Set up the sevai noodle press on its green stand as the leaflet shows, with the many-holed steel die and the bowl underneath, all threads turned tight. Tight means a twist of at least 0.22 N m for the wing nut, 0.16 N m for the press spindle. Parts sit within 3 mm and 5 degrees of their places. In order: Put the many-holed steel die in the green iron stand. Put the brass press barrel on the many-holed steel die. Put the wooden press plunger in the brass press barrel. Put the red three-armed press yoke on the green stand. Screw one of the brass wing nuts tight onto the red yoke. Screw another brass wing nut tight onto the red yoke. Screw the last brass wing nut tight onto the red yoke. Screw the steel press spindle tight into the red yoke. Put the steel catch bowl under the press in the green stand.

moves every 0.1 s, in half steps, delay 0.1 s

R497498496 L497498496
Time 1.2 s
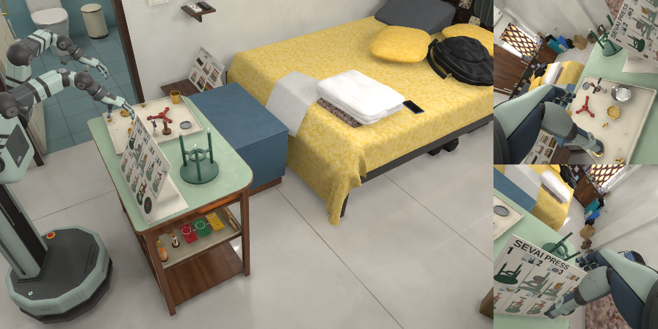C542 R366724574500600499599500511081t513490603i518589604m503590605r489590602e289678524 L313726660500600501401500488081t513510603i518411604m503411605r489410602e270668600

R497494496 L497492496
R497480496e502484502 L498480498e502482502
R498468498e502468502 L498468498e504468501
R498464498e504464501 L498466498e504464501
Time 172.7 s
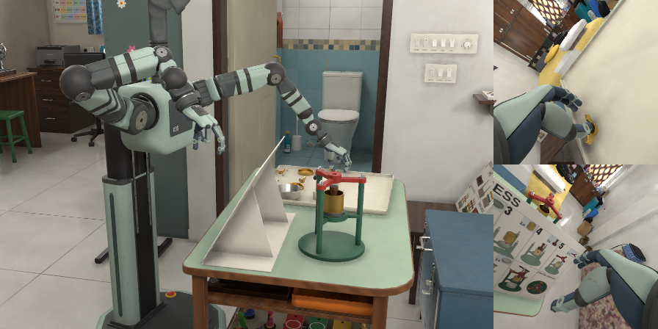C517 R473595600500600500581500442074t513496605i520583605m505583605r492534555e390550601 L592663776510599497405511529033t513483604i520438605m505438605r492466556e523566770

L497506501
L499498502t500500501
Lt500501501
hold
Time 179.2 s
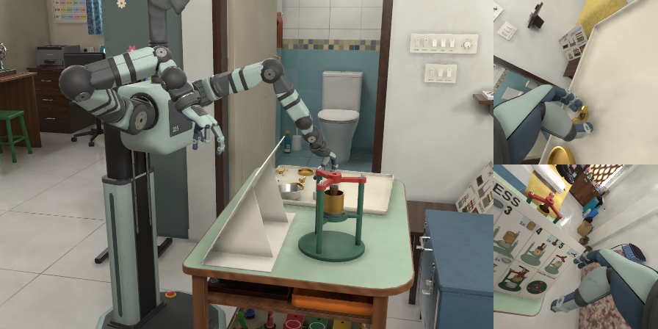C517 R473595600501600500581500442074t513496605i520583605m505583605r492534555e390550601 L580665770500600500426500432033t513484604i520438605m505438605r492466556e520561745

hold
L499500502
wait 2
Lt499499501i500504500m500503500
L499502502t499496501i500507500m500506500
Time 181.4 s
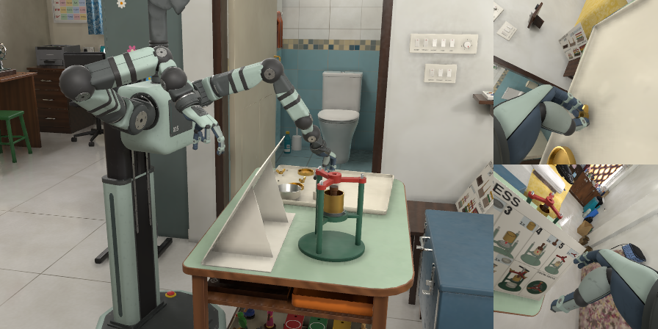C517 R473595600501600500581500442074t513496605i520583605m505583605r492534555e390550601 L580665770500600500426500432009t512474605i520452606m505453605r492466551e520560745

L499444502t502486496i498509497m500504498r500500498
L501416503t501488497i499507498m500503499r500499498
L498404503r500499498
L499398502i499508497r500499498
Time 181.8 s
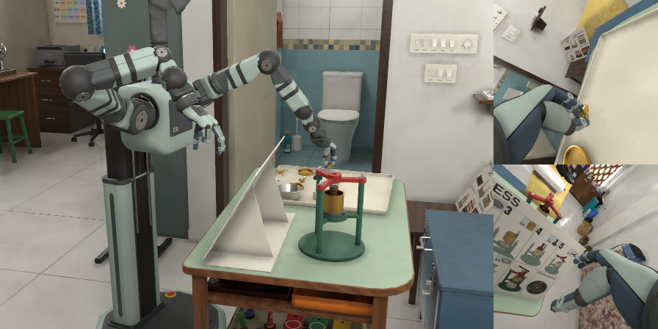C517 R473595600500600500581500442074t513496605i520583605m505583605r492534555e390551601 L580653770500600500426500432009t512474605i520451606m505452605r492466549e517553746

L500398500m500505498
L499400502
L499398502
L499398502t503488497r500499499
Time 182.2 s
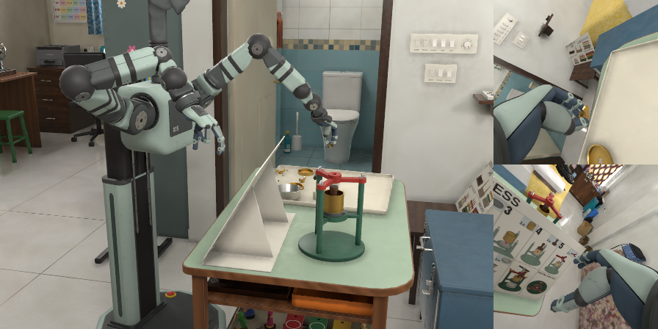C517 R473595600500600500581500442074t513496605i520583605m505583605r492534555e390550601 L580632770500600500427500432009t511474605i521452606m506452606r492465547e508539747

L499398502
L499406502
L499414502
L499430502
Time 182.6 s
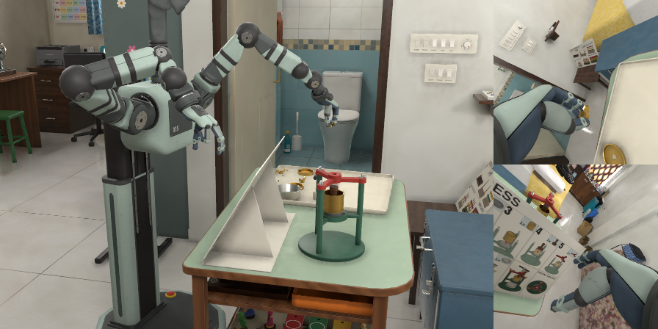C517 R473595600501600500581500442074t513496605i520583605m505583605r492534555e390550601 L580612770500600500427500432009t512474605i521452606m506452606r492464547e499529748

L499446502
L499468502
L499488502502500501500
hold
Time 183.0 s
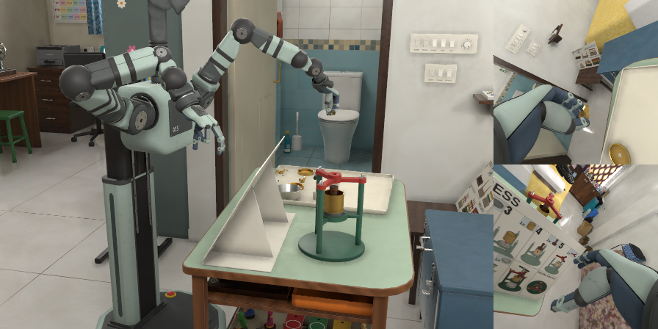C517 R473595600501600500581500442074t513496605i520583605m505583605r492534555e390550601 L580603770500600500427500432009t512474605i521452606m506452606r492464546e494526748

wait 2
L498500503
hold
L498502503t503487496m499504498
hold
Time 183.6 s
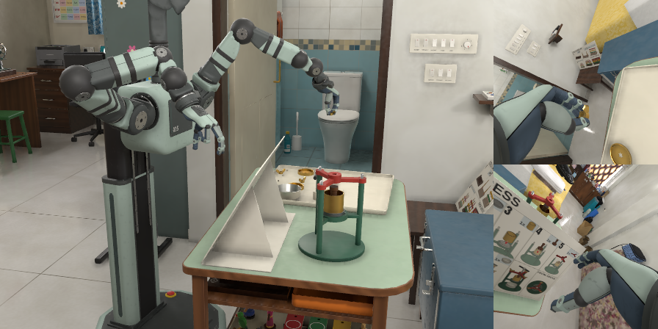C517 R473595600501600500581500442074t513496605i520583605m505583605r492534555e390550601 L580603770499600500427500432009t512474605i521452606m506452606r492464546e494526748

hold
hold
R499494502 L499494502
R499480502e503480499 L499480502e502484497
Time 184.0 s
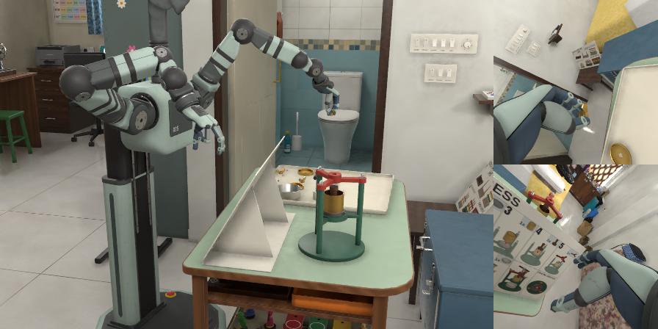C517 R473595600500600500581500442074t513496605i520583605m505583605r492534555e390550601 L580603770499600500427500432008t514473605i521452606m505453605r492464546e494526748

R498464503e503464499 L498462503e502466497
R496452502e502452501 L498452503t500488496i497509497e501456498
R496450502e502454501 L498452503e501458498
R499454502e503456499 L499456502t500487496e501458498
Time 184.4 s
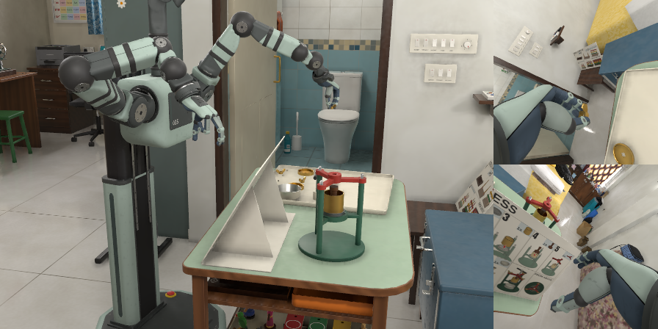C517 R473587600501600500581500442074t513496605i520583605m505583605r492534555e390544601 L580595770500600500427500432008t514473605i521452606m505453605r492464546e494520748

R499470502e504464498 L499468502e504466498
R499488502 Lm500505498
hold
hold
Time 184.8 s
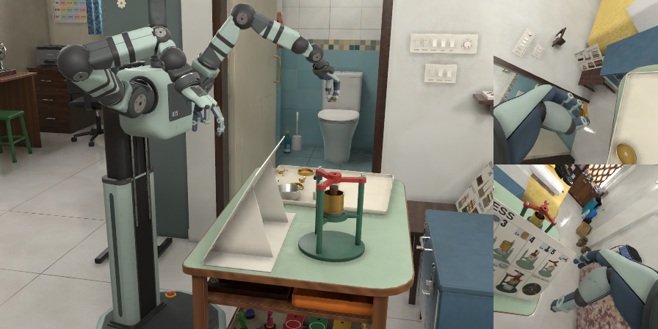C517 R473582600500600500581500442074t513496605i520583605m505583605r492534555e390537601 L580590770499600500427500432008t514473605i521452606m505453605r492464546e494513748

Lt500486495i498510496
hold
B500499500
Lt501485495 B499494500
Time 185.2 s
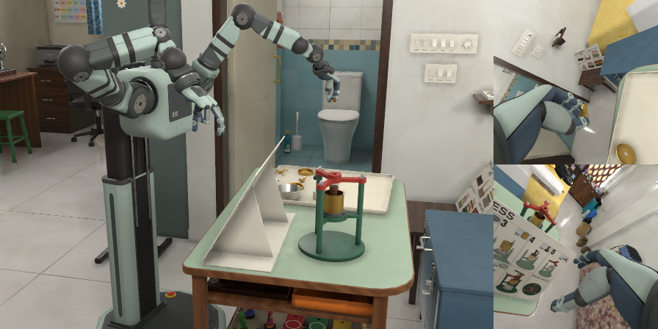C517 R473582600501600500581500442074t513496605i520583605m505583605r492534555e390538601 L580590770499600500427500432008t513473605i521452606m505453605r492464546e494513748

Lm500506497 B498484501
B497473501
B496464502
B494455502
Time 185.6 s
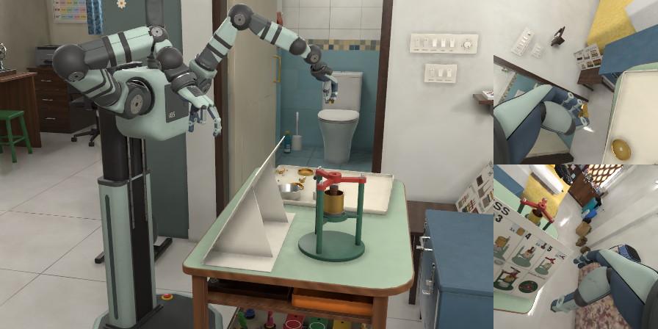C517 R470582595500600499582499442074t513496605i520583605m505583605r492534555e387538596 L576591765499600500427499432008t513473605i521452606m505453605r492464546e491513743

B493448502
B493442502
R497498501 L497498501 B493438503
B492436504
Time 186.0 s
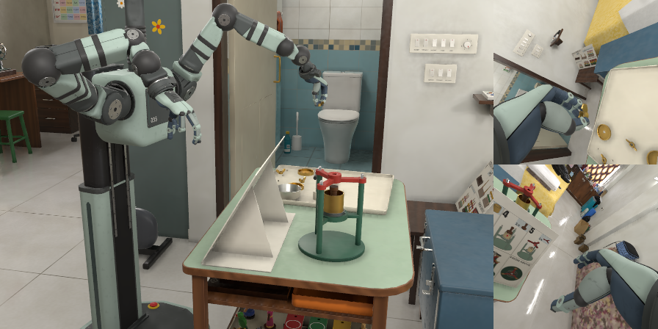C517 R458582576501600500582499443074t513496605i520583605m505583605r492534555e376538578 L564590747499600500427500432008t513473605i521452606m505453605r492464546e480513726

B492435503
B492436503
B492438503
B493443503
